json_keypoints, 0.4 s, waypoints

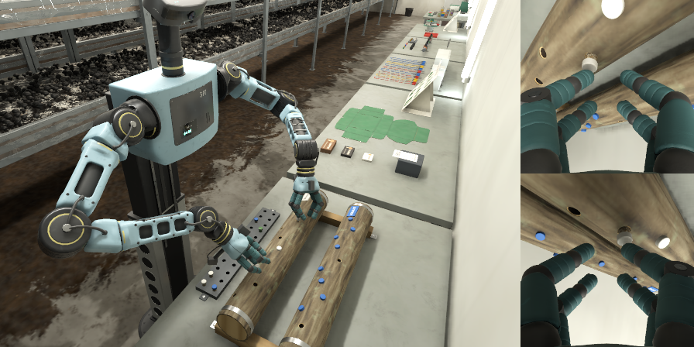R 428 -146 168, 60 35 -72, -67 71 -22, 25, tips 19 -20 131, 19 21 131, -19 19 131, -19 -19 131. L 467 117 162, 26 -35 -90, 70 71 -8, 25, tips 18 20 131, 19 -21 131, -19 -19 130, -19 19 131. Base. Camera 720 -733 898, -38 74 -55, 88 47 3
{"right": {"points": [356.0, -188.1, 253.7, 443.4, -161.8, 172.6, 412.9, -129.8, 162.7], "thumb": [18.8, -20.1, 130.9], "index": [18.6, 21.4, 130.9], "middle": [-18.6, 18.7, 131.0], "ring": [-18.6, -18.9, 131.1]}, "left": {"points": [436.2, 159.6, 269.8, 482.6, 133.1, 160.1, 451.3, 101.4, 163.6], "thumb": [18.5, 20.2, 131.4], "index": [18.6, -20.7, 130.8], "middle": [-18.6, -18.8, 130.4], "ring": [-18.6, 18.9, 130.9]}, "base": [0.0, 0.0, 0.000]}

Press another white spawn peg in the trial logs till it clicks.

{"right": {"points": [362.0, -189.2, 234.8, 449.1, -162.6, 153.6, 419.2, -131.3, 143.9], "thumb": [18.8, -20.6, 130.9], "index": [18.6, 20.7, 130.9], "middle": [-18.6, 19.4, 130.3], "ring": [-18.6, -19.8, 131.2]}, "left": {"points": [433.7, 160.5, 250.2, 479.9, 133.7, 140.6, 449.3, 102.6, 144.0], "thumb": [18.5, 20.0, 131.5], "index": [18.6, -20.0, 130.8], "middle": [-18.6, -20.0, 131.4], "ring": [-18.6, 19.7, 131.1]}}
